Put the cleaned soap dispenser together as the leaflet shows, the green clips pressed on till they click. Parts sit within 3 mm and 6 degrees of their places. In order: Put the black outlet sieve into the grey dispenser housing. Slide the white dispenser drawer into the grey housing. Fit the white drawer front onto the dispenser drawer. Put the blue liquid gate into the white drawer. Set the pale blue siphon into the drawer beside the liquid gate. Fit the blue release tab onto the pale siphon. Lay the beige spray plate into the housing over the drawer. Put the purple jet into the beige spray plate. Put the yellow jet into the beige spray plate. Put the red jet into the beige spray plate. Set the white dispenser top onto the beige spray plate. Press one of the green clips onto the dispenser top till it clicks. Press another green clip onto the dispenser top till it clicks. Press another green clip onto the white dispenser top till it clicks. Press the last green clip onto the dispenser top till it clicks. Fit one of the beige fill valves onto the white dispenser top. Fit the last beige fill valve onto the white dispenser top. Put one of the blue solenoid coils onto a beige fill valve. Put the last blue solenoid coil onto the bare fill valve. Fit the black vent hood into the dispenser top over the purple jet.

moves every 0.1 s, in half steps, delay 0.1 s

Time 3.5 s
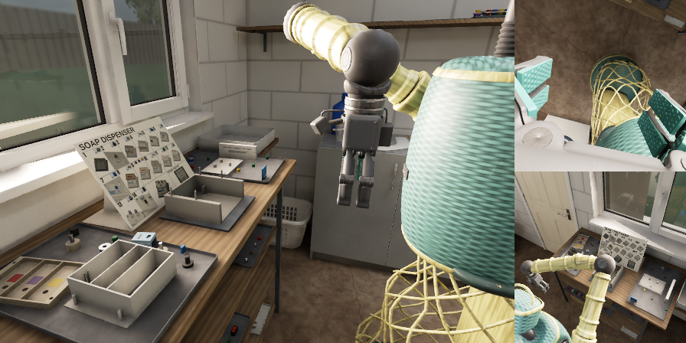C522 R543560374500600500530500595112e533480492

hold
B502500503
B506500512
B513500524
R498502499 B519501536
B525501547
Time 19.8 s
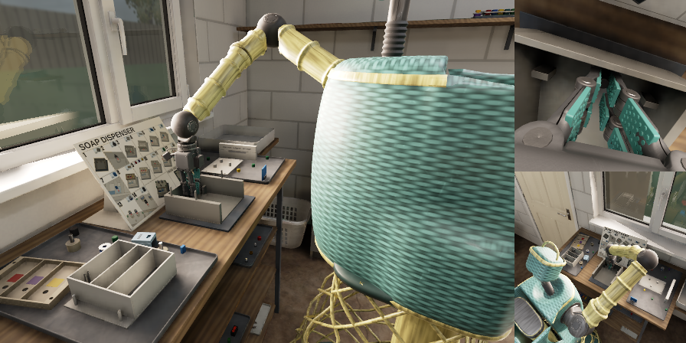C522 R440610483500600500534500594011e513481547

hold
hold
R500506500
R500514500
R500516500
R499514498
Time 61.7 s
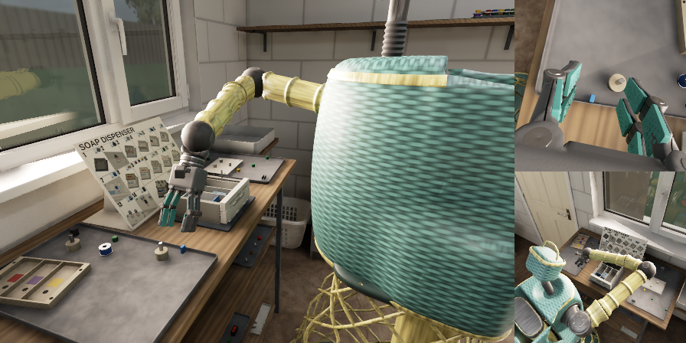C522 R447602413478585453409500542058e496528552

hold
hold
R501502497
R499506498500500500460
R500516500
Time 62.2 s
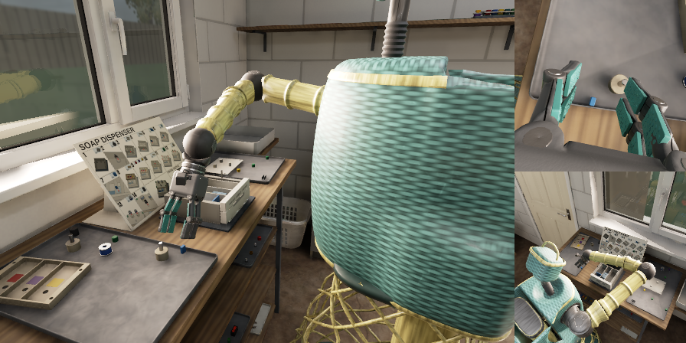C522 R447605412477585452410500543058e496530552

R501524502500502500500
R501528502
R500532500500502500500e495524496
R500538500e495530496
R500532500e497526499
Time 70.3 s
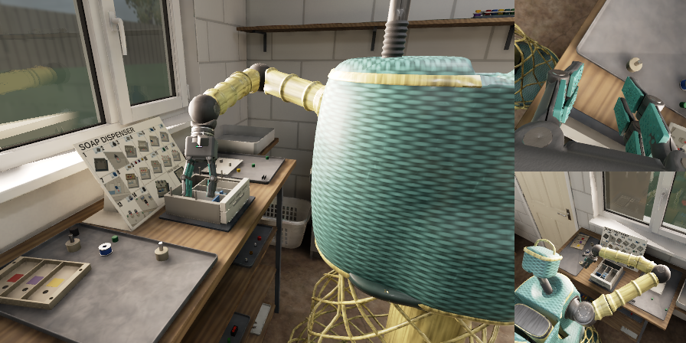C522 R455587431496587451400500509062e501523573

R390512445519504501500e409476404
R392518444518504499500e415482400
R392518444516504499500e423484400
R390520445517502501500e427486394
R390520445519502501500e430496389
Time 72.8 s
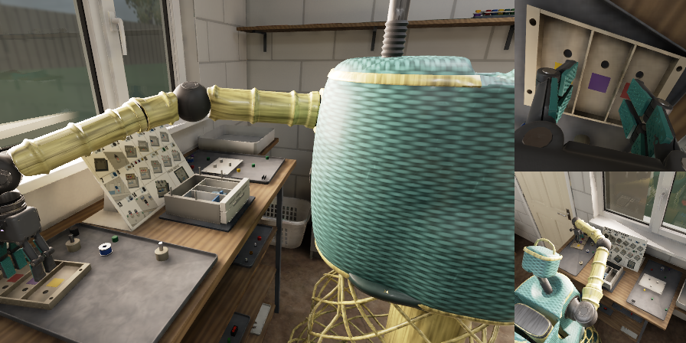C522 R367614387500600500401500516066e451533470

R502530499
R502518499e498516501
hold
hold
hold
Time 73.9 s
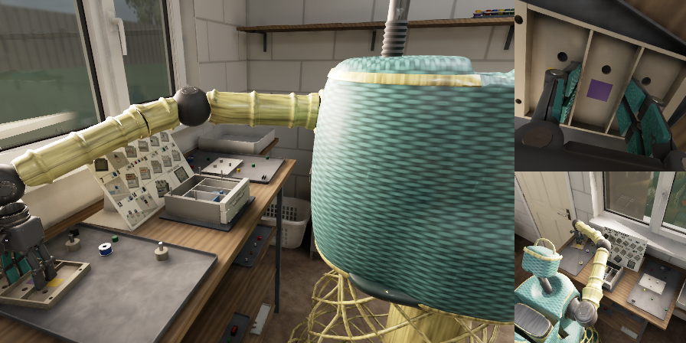C522 R367619387499600500401499516056e451536470

R500486500500500500490
R500462500500500500490
R511434509500496500500
R530414525502488499500e506448548
R551414546500480500500e512438584
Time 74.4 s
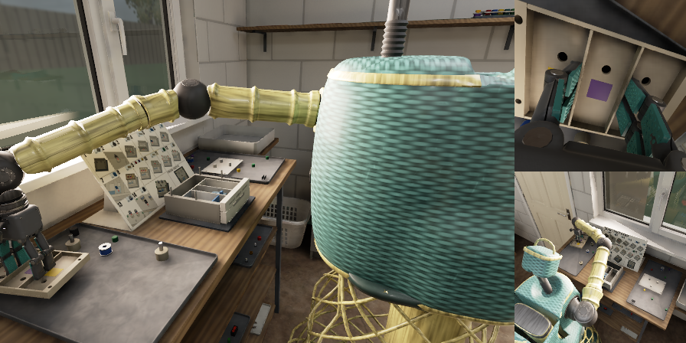C522 R369610388499600500401499513056e451531472

R571432565499472498500e516442606
R583450578499466496500e525448620
R590464580501464496500e528462619
R591470582501464498500e534468617
R591476584501462498500e539472614
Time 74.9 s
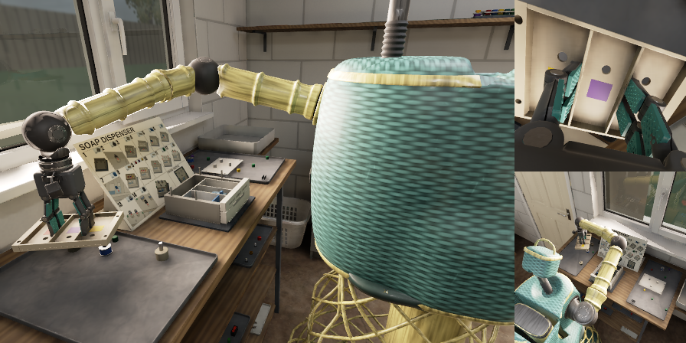C522 R389595406499600500401499485056e456516499

R590476588501462498500e545474612
R588478589501462496500e548482609
R585478592499462496500e555484609
R581478593499460498500e557490604
R580476595501460498500e564492604
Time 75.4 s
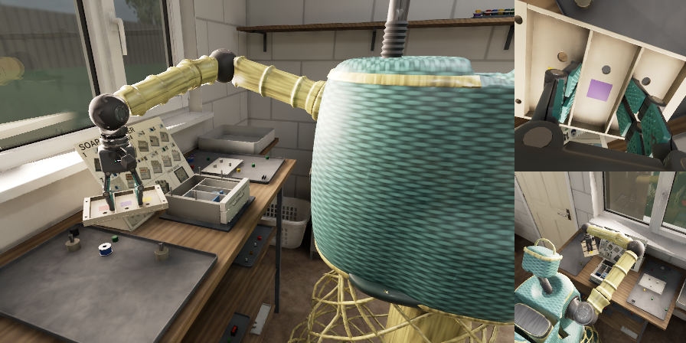C522 R412589429499600500412499452056e469510529

R577476598501460498500e569494601
R571476600501460498500e575496599
R568478603501458498500e581500597
R566480606501458498500e586506596
R566484606501458498500e592510594
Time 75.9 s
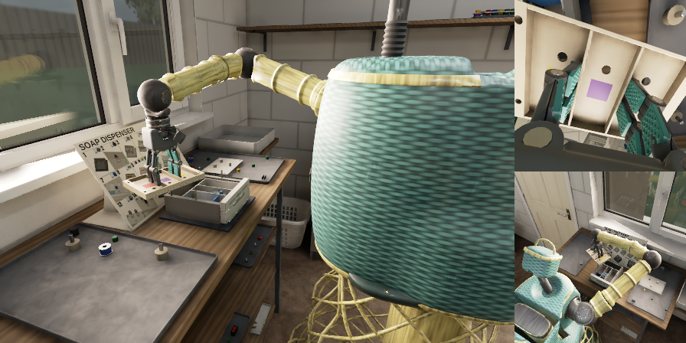C522 R431583455499600500436499423056e488509556

R563494602500460500500e594516585
R558512600500462500500e591526577
R546528578501470498500e572530560
R529540548501482498500e539528534
R511536518501492498500
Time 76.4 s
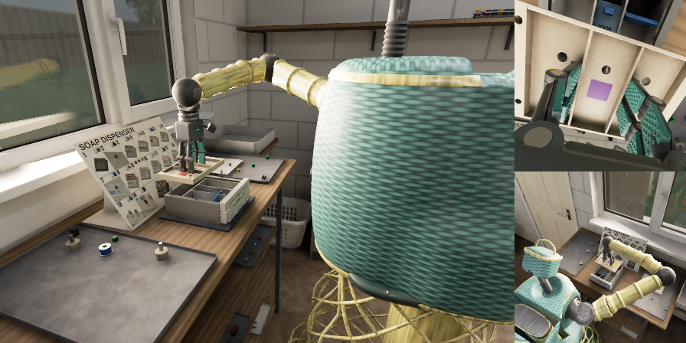C522 R445586480499600500464499407056e511514578

R503518503
hold
hold
hold
R499506498498498501500
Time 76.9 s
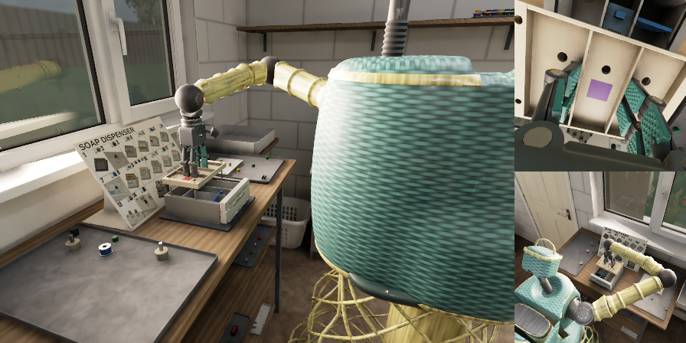C522 R446590481500600500466500406056e513516580

R499514498
R500516500
R500516500
R499524498
R500534500e497522503
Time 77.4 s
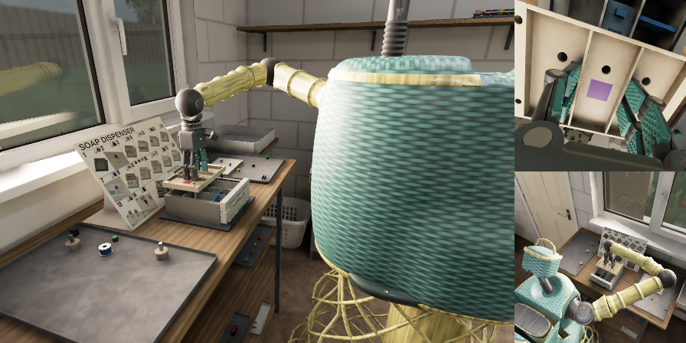C522 R446594481500600499466499406056e513518580

R500532500
R500524500
R499512498
hold
hold
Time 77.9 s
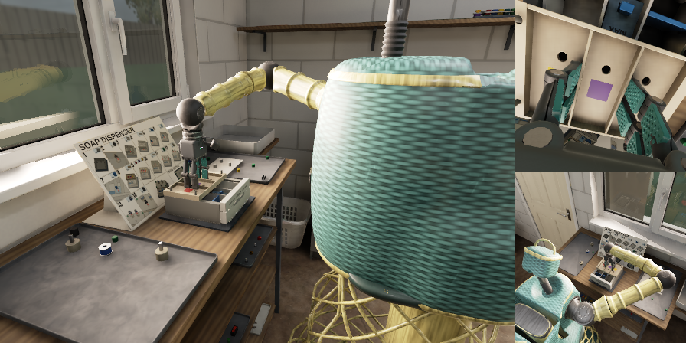C522 R446600481500600499466499406056e512522580

R500500500
R500500500500500500510
R500500500500500500508
hold
hold
R499496498
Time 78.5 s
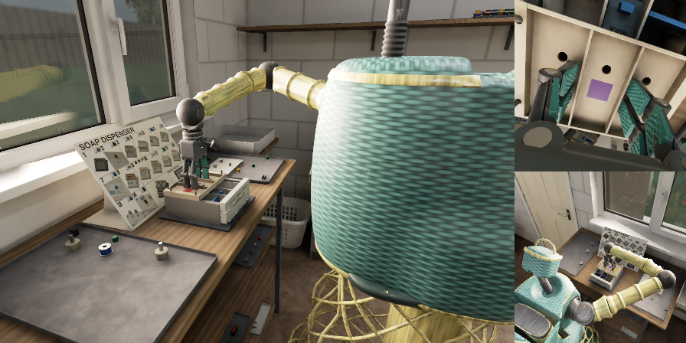C522 R446600481500600499466499406064e512522580

R499476498
R500454500
R502442499e511478503
R501448498
R500470500
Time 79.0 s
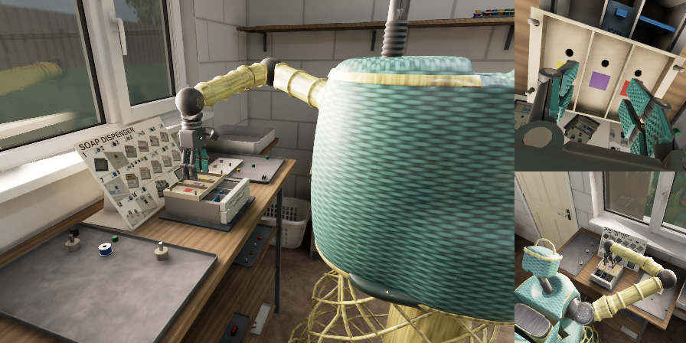C522 R446591481500600499466499406064e513518580

hold
hold
hold
B500500496
B500500484
B500500466
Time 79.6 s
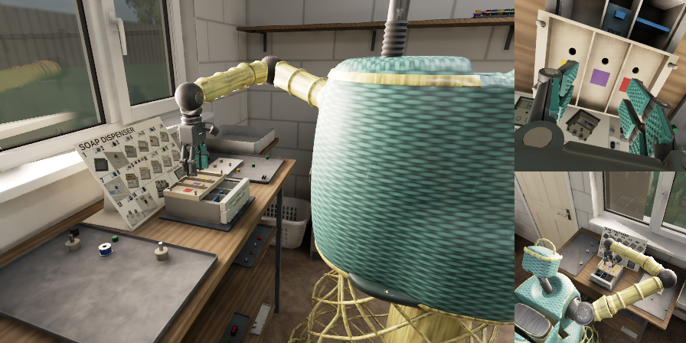C522 R446588482500600499466499406064e514516580

B500500450
R505498502 B500500440
B500500434
B500500434
B500500440
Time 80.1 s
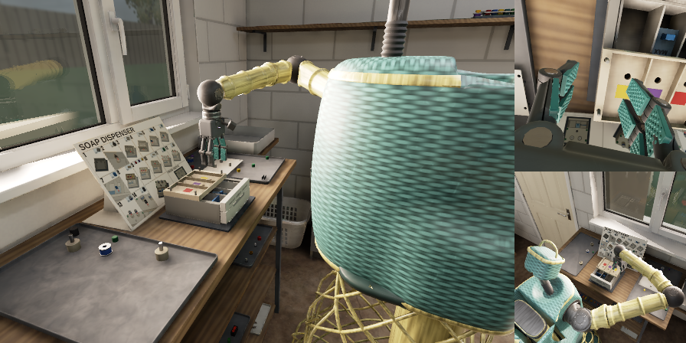C522 R462588506500600499449499414064e546516590

B500500451
B500500465
B500500483
R496500498
R495500496
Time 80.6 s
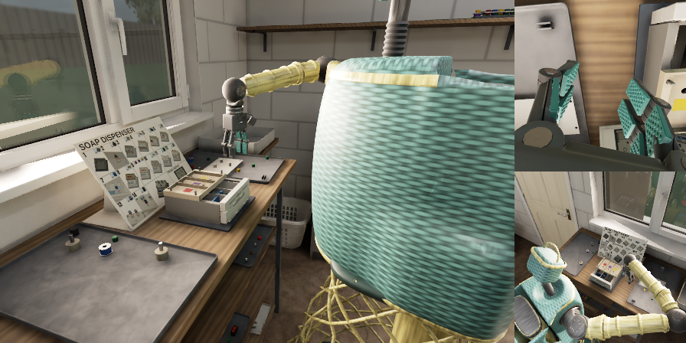C522 R478588523499600499437499423064e575516594

hold
hold
hold
hold
R491486511499510498462
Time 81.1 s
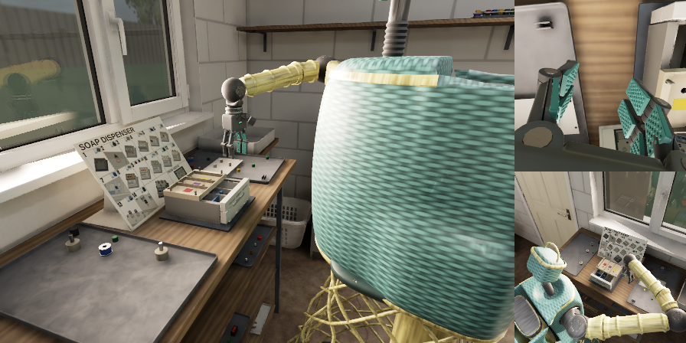C522 R477588523500600499437499423064e574516593

R483474525498524497500
R471478541495542496500
R458490555495554496500e497502500
R453500564495560496500e493510500
R452506567492564496500e493510500
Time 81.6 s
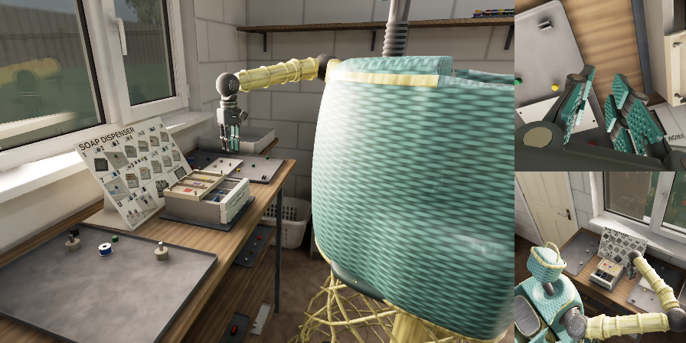C522 R471584531502600496418499443026e574515593

R452508567492564496500e493508500
R452512567493564497500e493508500
R451514565493564500500e497514502
R449514566492564503500e497514502
R451512568492564503500e497514502
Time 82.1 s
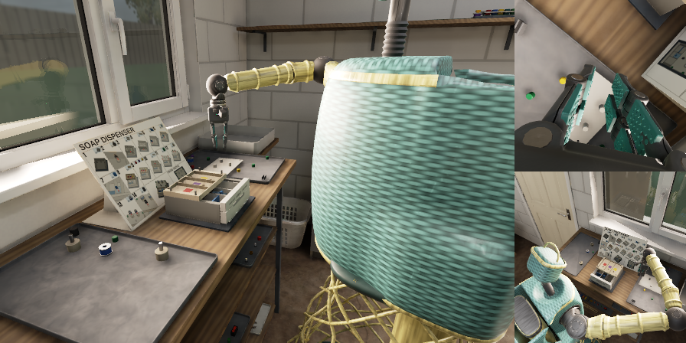C522 R458587550500599487400500499026e572517593

R452512567492566503500
R451514565492566503500
R449514566494564505500e490512500
R451514568495564506500e493512500
R451514568496564508500e492506499
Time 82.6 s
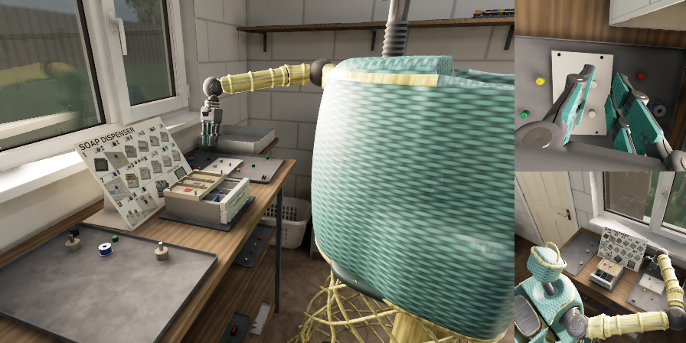C522 R445591568489598483418501557026e570520593

R451512568496564508500e489506498
R451514568496564508500e486506498
R451516568497566510500e480506497
R449516566500566510500e481500494
R451516568500564510500e473502493
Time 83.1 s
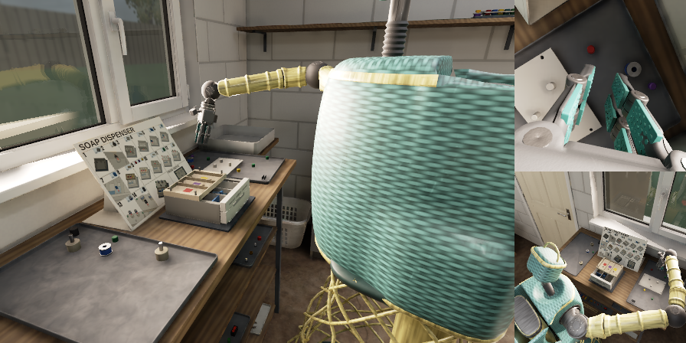C522 R432595587474596489464501593026e566522593

R451518568500564510500e469500491
R451526565501562509500e465504489
R456530562504558509500e459506488
R466536545503544508500
R478534528504528505500
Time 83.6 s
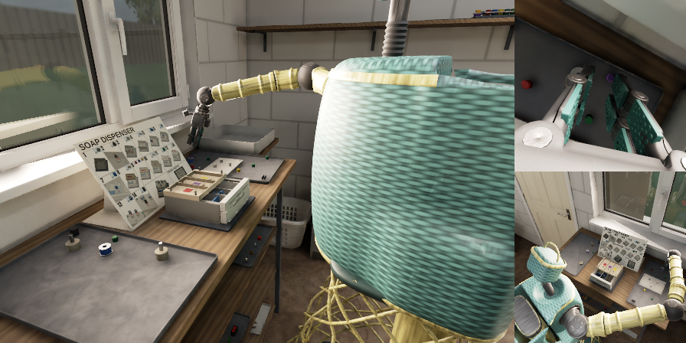C522 R419601605466594507521501598026e556524590

R491522511502514503500
R497506502
hold
hold
hold
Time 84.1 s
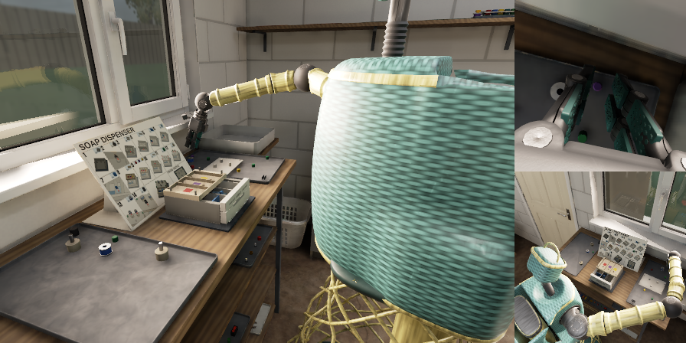C522 R416606609464593512534501594026e553525589

hold
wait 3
R494512502
R486526505
R480536507
R480534507502500499500
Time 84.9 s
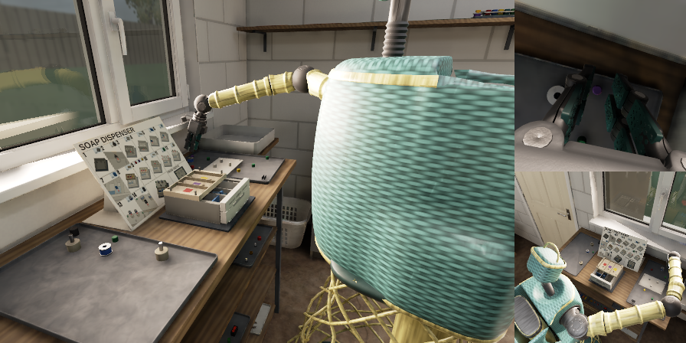C522 R415610610465593512534501594026e551526588

R490534503
R496528501e494520499
R500516500
hold
hold
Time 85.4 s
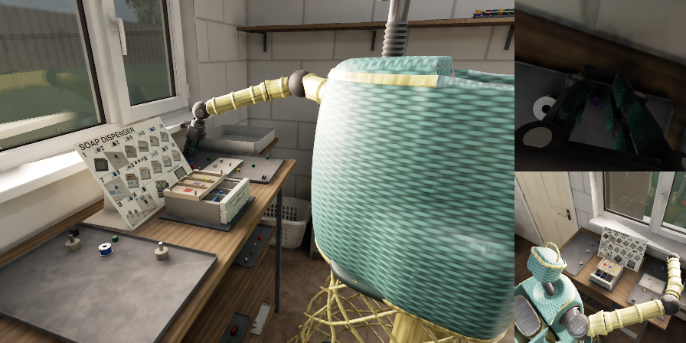C522 R413617611465593513534500594026e547531587

hold
hold
R499500498500500500474
hold
hold
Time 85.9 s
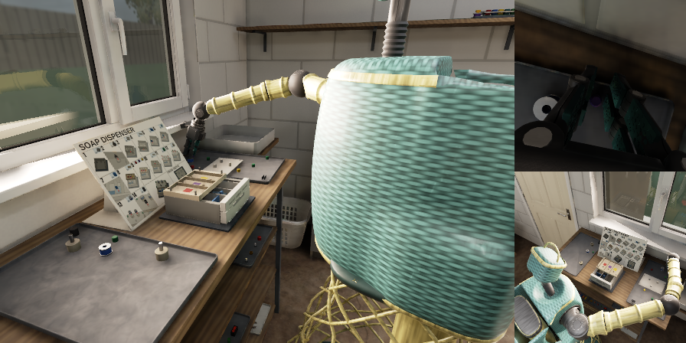C522 R413617611465593513534500594015e547531587

hold
R502494499
R509476496
R519452491
R528424480e539456509
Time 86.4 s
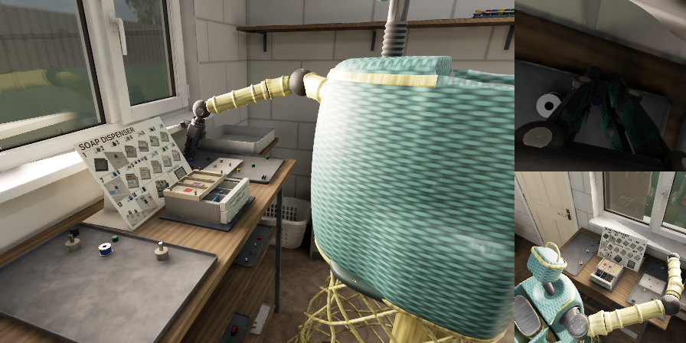C522 R414614611465593513534500594015e548530588

R534412465e547452510
R542430432e551452510
R550460405e550456508
R553478390e545466507
R555482388e541468505
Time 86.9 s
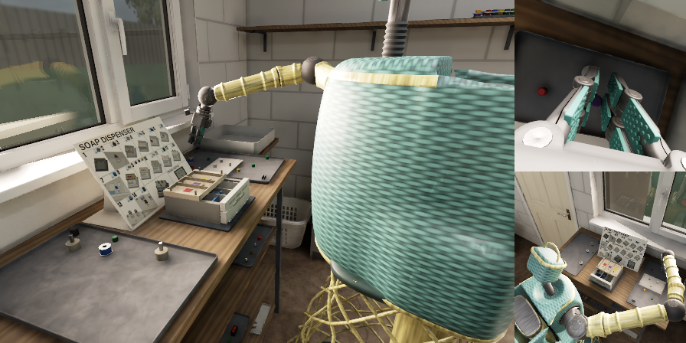C522 R424597594464592513534499594015e561517590

R555486386e534470503
R555488386e530472500
R553490385e522476499
R550490385e512476496
R546488383e503474493
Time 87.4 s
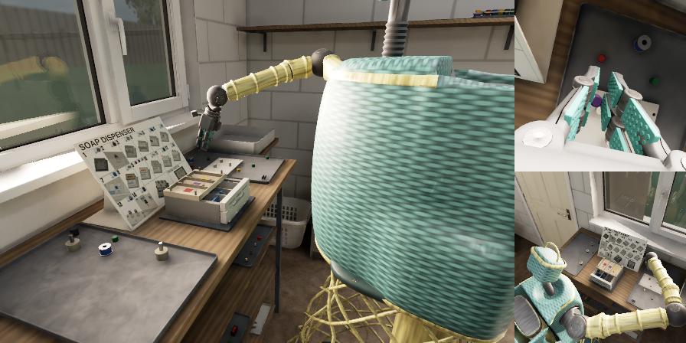C522 R439594565464593513534500594015e570509591

R543488382e493476490
R538488379e483474487
R532488378e470474482
R524488376e456472477
R518488375e446470473
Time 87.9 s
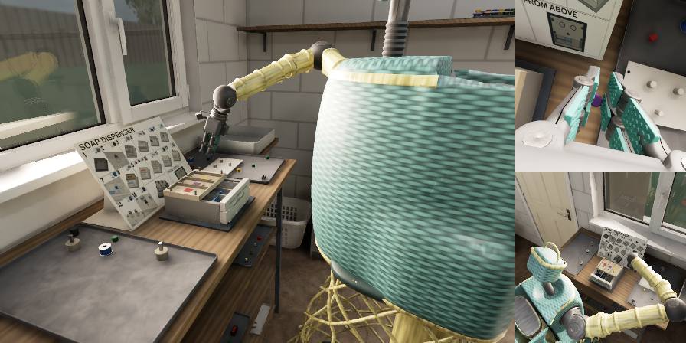C522 R449590533465593513534500594015e567502588

R510488374e434470467
R504486376e426470460
R498490375e419472453
R495492378e414476446
R495502380e412482443
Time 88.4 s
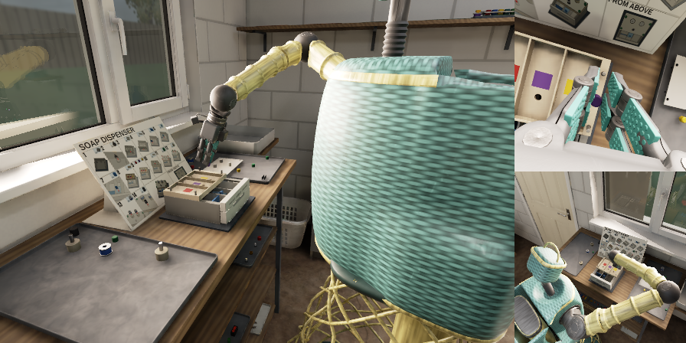C522 R450587500465593513534500594015e549494578

R496514392e416490445
R496530426e436506463
R499538464e461518484
R500526490
hold
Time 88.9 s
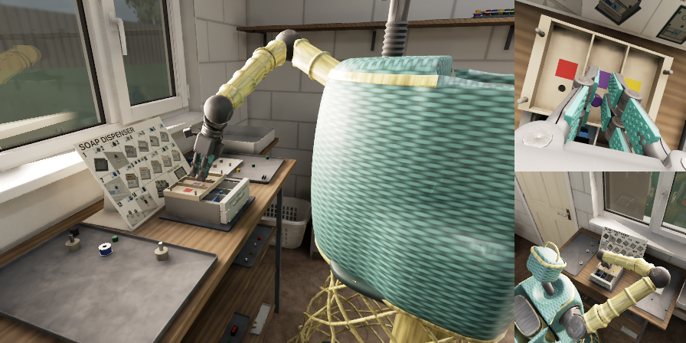C522 R449593480465593513534500594015e530493566

R502500499
hold
R500502500
R498506501
R498510501
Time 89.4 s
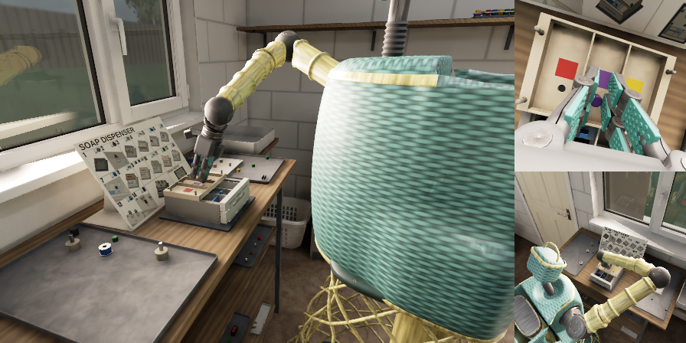C522 R449594480465593512533500594015e529494566

R500512500
R500512500
R500510500
R499508498
R499506498
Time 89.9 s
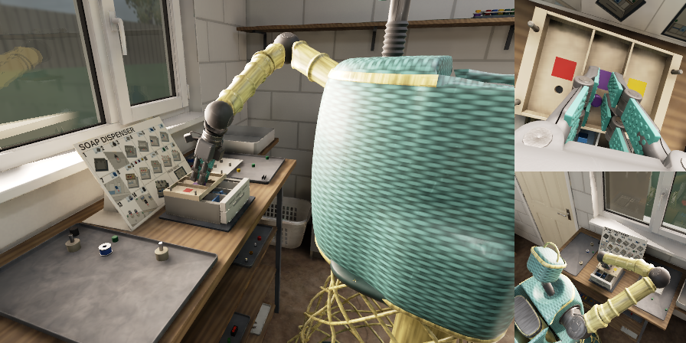C522 R449597480465593512534500594015e528495566

hold
R500500500
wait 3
R500500500500500500510
R500500500500500500506
hold
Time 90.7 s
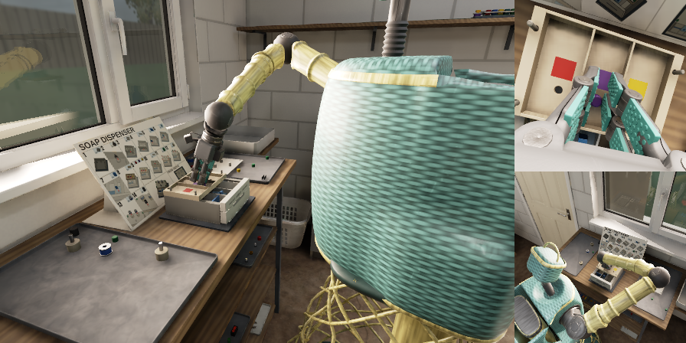C522 R449597480465593512533500594021e528495566

hold
R502486499
R502464499e513484501
R505442514499492498500e538478515
R513430538498478494500e571480537
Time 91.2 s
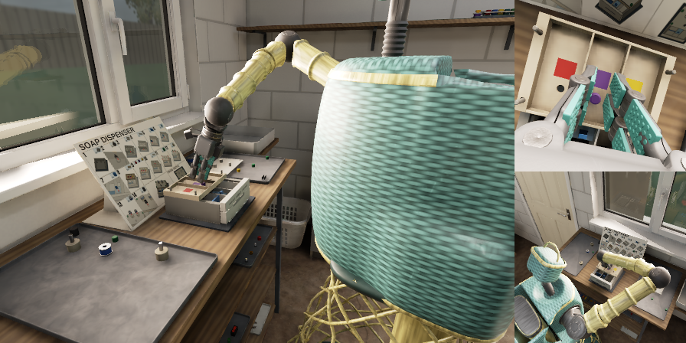C522 R449592480465593512533500594021e529494566

R524444567499462491500e597500558
R532478588498448487500e606530571
R534508601498440484500e606548571
R534524604499440486500e596554561
R535530603502440486500e586550551
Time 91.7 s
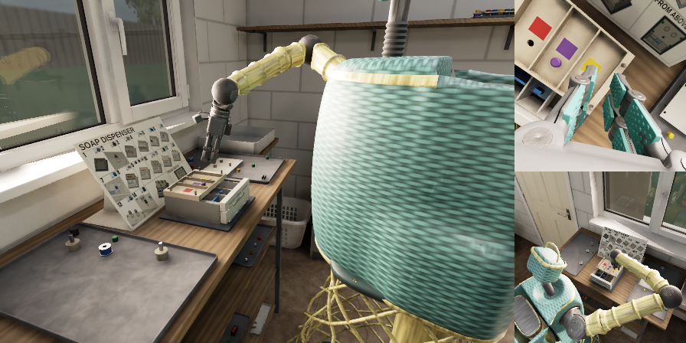C522 R457585501473596497491501600021e554497581

R536532605505438486500e574550540
R536532607507436485500e566546533
R537532609509436486500e559540527
R537534609511436487500e551534520
R537534609512436489500e546530516
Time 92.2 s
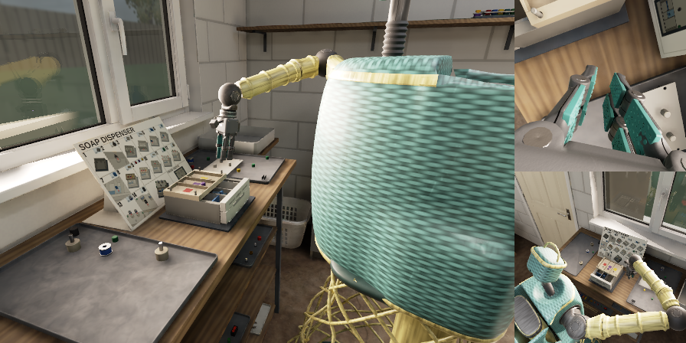C522 R467594530489599491438501579021e574510592

R535538606513436491500e538526512
R533544600514440492500e531524509
R527548584513452493500e526524508
R517546554509468496500e515520507
R510536527506482498500e505514504
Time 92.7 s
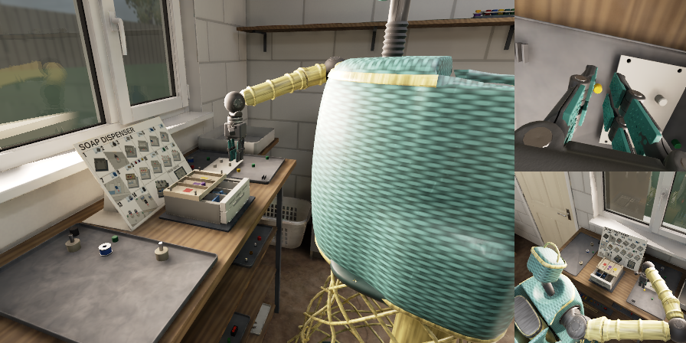C522 R476605556500600497408501539021e586517596

R501518509504492499500
hold
hold
hold
R502512503
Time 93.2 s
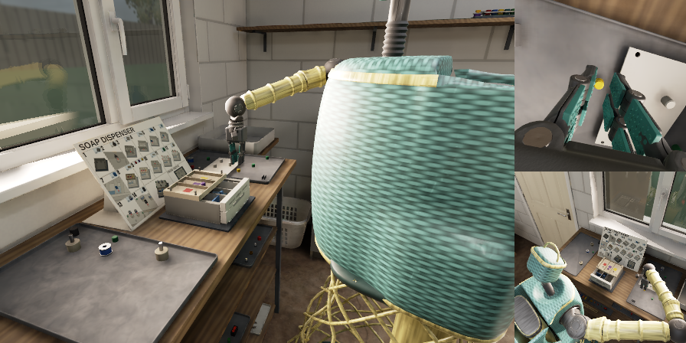C522 R476609558500600499406501534021e586519596

R503524508
R503530510
R503530510
R502532506e497518502
R500528500e497518502
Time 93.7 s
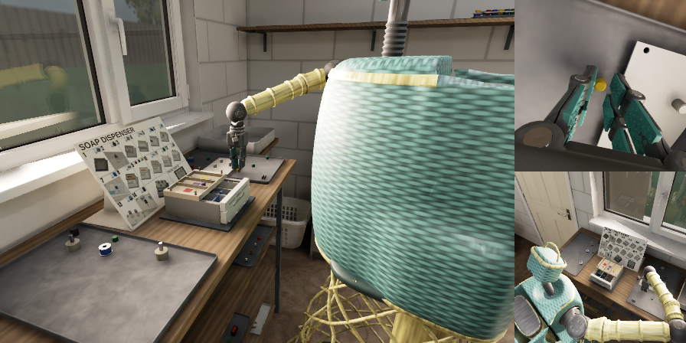C522 R477616561500600499406501534021e586521596

R499516498
hold
hold
R502500499502500499480
R500500500
R499500498500500500500
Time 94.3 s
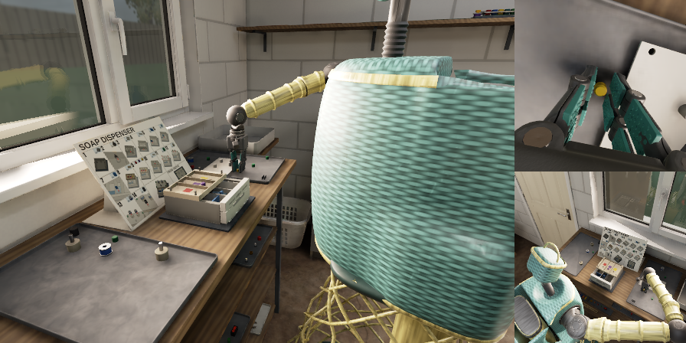C522 R477619560501600500406501534021e585524597

hold
R500496500
R500476500
R498452494500504500500
R491434467500520500500e496470495
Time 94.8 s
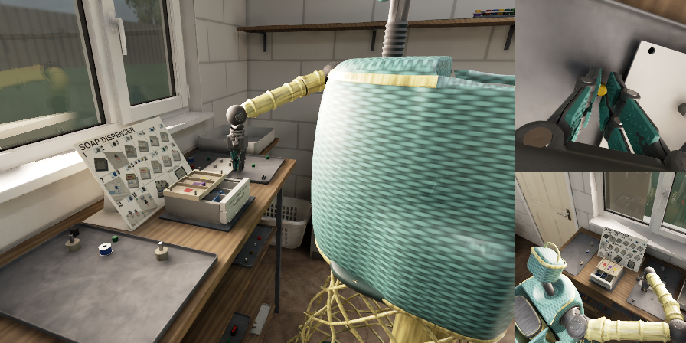C522 R477617561501600500406501534011e586523597

R483428439500538500500e476466490
R476438416502552499500e455460486
R472450407502560499500e439460480
R471460402500562500500e434460477
R470464401498564501500e432462475
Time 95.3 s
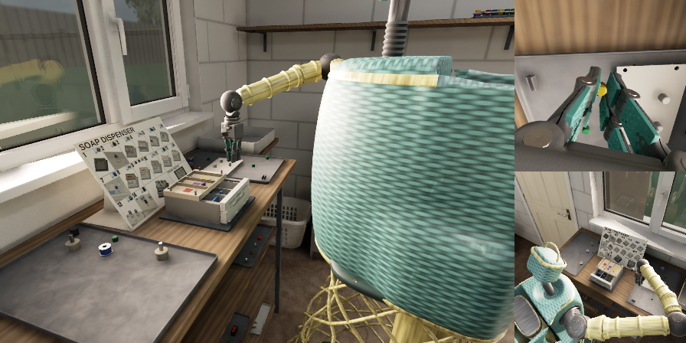C522 R472601544500600501424500565011e578513593

R472466400498564501500e433462472
R473464401500564500500e432458468
R471464402500564500500e431456463
R471466402497564500500e429456457
R471470402498564501500e429456453
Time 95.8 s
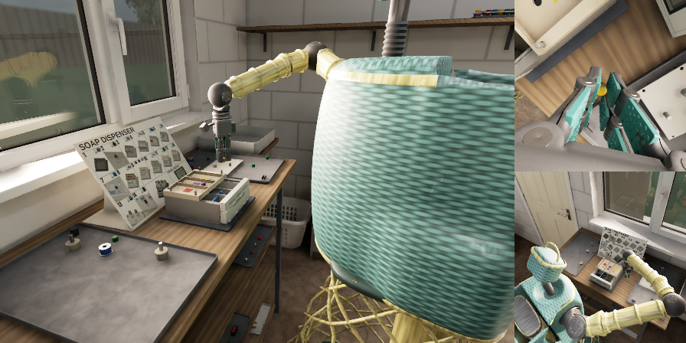C522 R465591518500600501473499596011e559502585

R471480402500564500500e428460451
R471502410500560500500e428472451
R475528422498552501500e431488456
R486544453498532501500e452506475
R495546484498512501500e475516493
